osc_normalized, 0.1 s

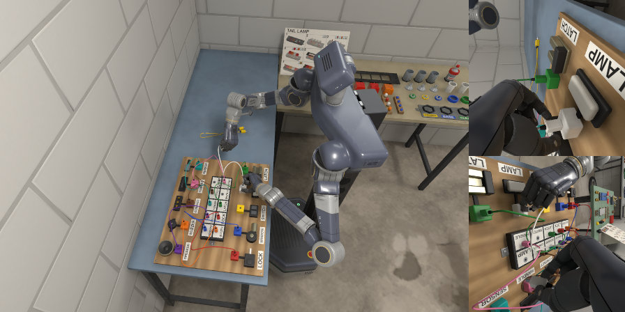R 447 -101 194, 56 -2 -83, -28 94 -21, 2, tips 16 35 124, 16 59 125, 6 45 63, -10 43 56, -22 42 51. L 360 41 62, 69 -24 -69, 25 97 -9, 13, tips 15 -27 125, 15 -67 126, 6 -43 74, -10 -40 66, -21 -39 60. Base. Camera 476 803 1289, -6 -61 -79, -100 9 0

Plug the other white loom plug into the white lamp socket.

[0.000, 0.000, 0.000, 0.000, 0.000, 0.000, 1.00, 0.000, 0.000, 0.000, 0.000, 0.000, 0.000, 0.000, 0.000, 0.000, 0.000, 0.000, 0.000, 0.000, 0.000, 0.000, -0.036, 0.011, 0.016, 0.000, 0.000, 0.000, 0.73, 0.000, 0.000, 0.000, 0.000, 0.000, 0.000, 0.000, 0.000, 0.000, 0.000, 0.000, 0.000, 0.000, 0.000, 0.000, 0.000, 0.000, 0.000]
